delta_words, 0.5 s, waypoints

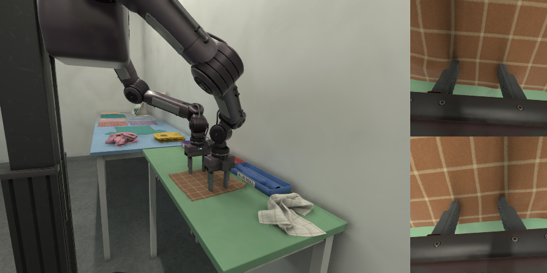R 62 350 743, 0 100 0, 88 0 48, 57. L -24 349 904, 0 100 0, -88 0 -48, 57. Base. Camera 365, 1 21 98, 100 -3 0

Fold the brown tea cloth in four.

R down 3 tipaway 0 close 4 L left 1 down 3 near 1 tipaway 0 close 5 B500500500
